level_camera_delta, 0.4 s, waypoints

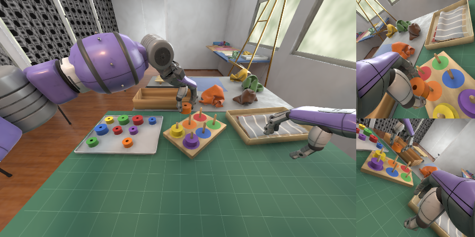R 274 240 214, -7 98 16, -36 -18 92, 60, tips 15 9 125, 21 84 125, 4 84 125, -13 85 122. L 32 242 399, -1 100 0, -73 -1 -69, 41, tips 15 -16 125, 24 -71 125, 7 -73 125, -10 -43 56. Base. Head 0 37. Camera 362, 0 60 80, 100 0 0

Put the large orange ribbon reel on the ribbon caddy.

R500500500t500500500i500500500m500500500r500500500 L523509505500500500485t500488499i499505499m500506498r500500500 B500500500 E500500
